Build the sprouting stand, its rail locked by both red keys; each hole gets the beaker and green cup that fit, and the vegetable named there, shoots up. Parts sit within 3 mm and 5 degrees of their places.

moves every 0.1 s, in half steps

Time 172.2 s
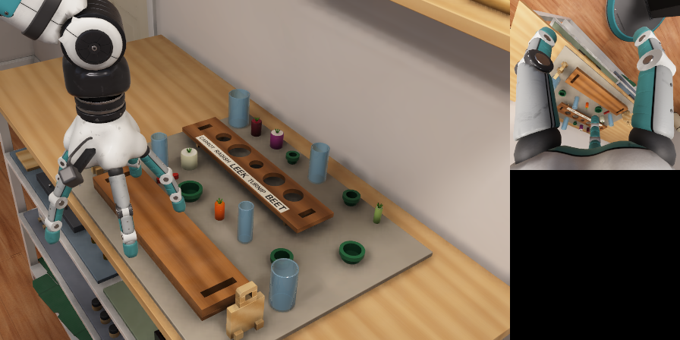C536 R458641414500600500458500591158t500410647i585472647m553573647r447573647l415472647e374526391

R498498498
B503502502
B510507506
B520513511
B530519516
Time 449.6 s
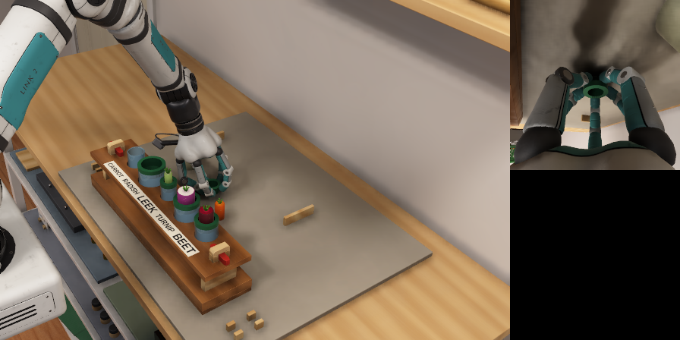C536 R485717529529595493592474528031t500479646i522494646m514520646r486521647l477494645e437583471

hold
hold
R500498496
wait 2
R500496496t500505498i494502498m491493496r508491495l507503497
R500492496t500502499i498501499m497497499r503497498l503501499
Rt500499500i501500500m500501500r500501500l499500500
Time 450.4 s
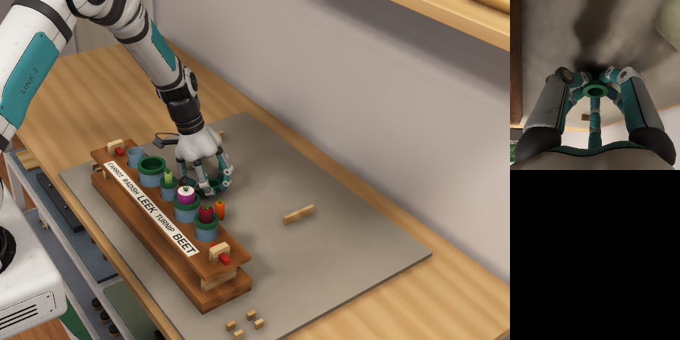C536 R485717529530595493592474528032t500478647i523493646m514520647r485521647l476493646e437582470

hold
Rt500499500m500501500r500501500
Rt500499500i501500500m500501500l499500500
Rt500497500i503499500m502502500r498502500l497499500
Rt500491499i507497499m504506499r496505499l493497500
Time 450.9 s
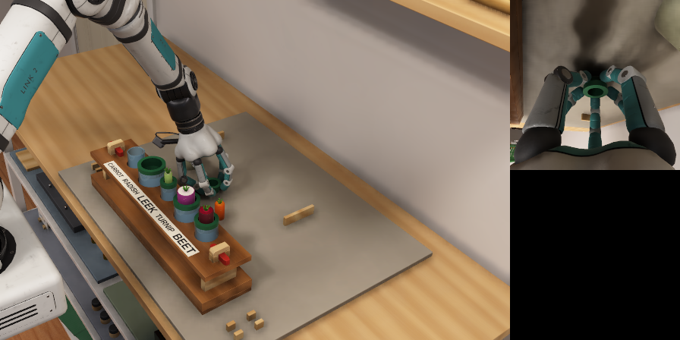C536 R485717529530595493592474528036t500476647i525493647m515522647r484522647l474493646e437582470

Rt500490499i509496500m506507499r495507499l491496500
Ri507497500m504505500r497504500
Rt500496500i503499501m502502501r498502500l496498501
Ri501499500
Rt500496500i504499500m502502500r498503500l497499501
Rl498499500
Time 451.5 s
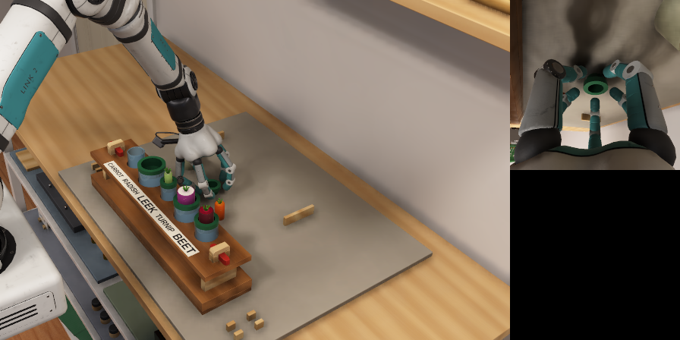C536 R485717529530595493592474528053t500466646i533489646m520528647r480528647l466489647e437582470

Rt500496500i503499500r498503500
R500498498t500497501
Rt500497501
Rt500497501
R500498498502500504500
R502496496503500514500
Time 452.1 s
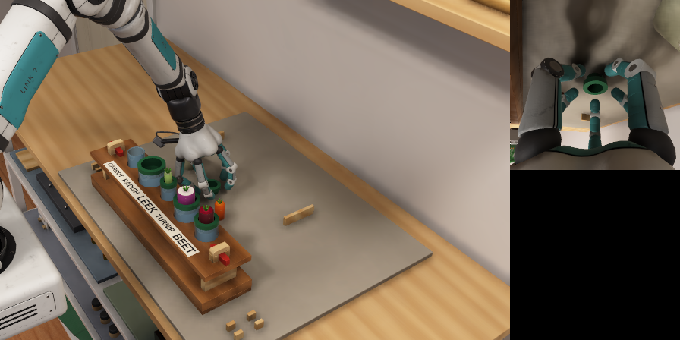C536 R485716529528596493593475528059t500463646i536488646m522530647r478531647l464488647e437582470

R504494496504500522500t500497501
R504494496507500527500t500499500
R504494496509500529500t500501500
R504494496509500529500
R502494498506500521500
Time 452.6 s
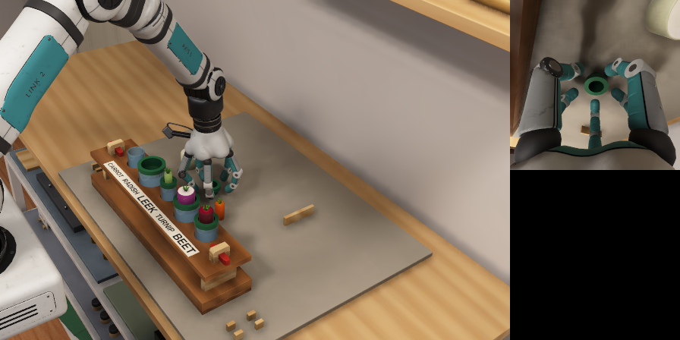C536 R486716529504600499596496527060t500461647i536488646m522530647r478531647l464488647e444582466

hold
Rt500501500
hold
hold
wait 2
R502498496
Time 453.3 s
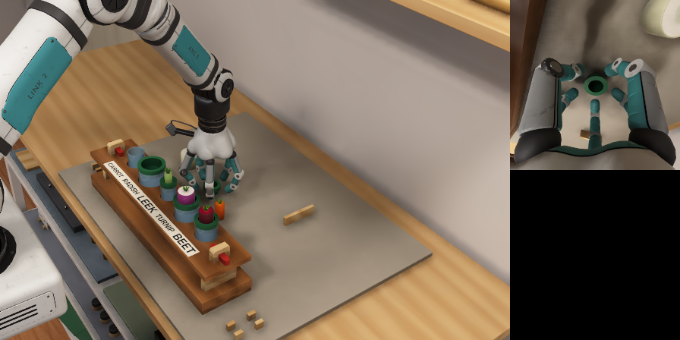C536 R485715529500600500596500527059t500462647i536488646m522530647r478531647l464488647e445582466

hold
hold
R500498498t500501500r500499500
R500500500t500505500i497501500m498497500r502496500l504501500
R498502500t500506500i496501500m497496500r503496500l505502500
R498504500500498500500t500506500i496501500r503496500
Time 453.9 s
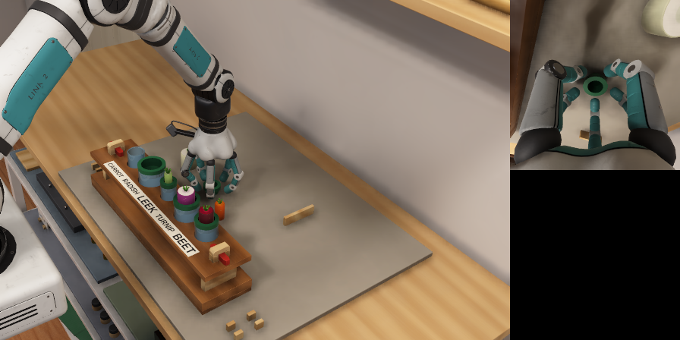C536 R486716529500600500596500527052t500467647i533489646m520528647r480528647l467489647e445583466

Rt500506500i496501500m497496500r503496500l505502500
R500500498t500506500i496501500m497496500r503496500l505502500
Rt500506500i496501500m497496500r503496500l505501500
Rt500506500i496502500m497496500r503496500l505501500
Rt500506500i496502500m497496500r503496500l505501500
